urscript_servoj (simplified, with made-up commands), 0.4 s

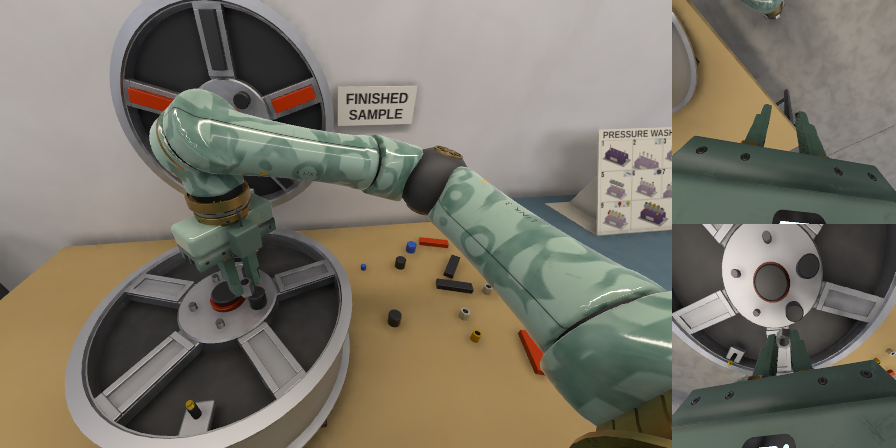R joints 106 22 -76 98 144 -132 -74, 487 -71 245, 0 0 -100, 35 -94 0, 18. L joints 155 85 -121 117 156 -137 101, 385 423 269, -1 0 -100, -28 96 0, 35. Torso joints 236. Base. Head -32 34. Camera 186 -46 528, 71 -44 -56, -52 -85 0
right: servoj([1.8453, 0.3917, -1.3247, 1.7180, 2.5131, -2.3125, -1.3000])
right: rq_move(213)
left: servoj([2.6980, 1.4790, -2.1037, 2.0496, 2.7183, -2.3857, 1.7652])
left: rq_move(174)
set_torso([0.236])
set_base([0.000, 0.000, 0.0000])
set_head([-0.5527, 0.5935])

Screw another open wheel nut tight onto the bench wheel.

right: servoj([1.7763, 0.2426, -1.2934, 1.6123, 2.4227, -2.3310, -1.4367])
right: rq_move(255)
set_base([0.000, 0.000, 0.0005])
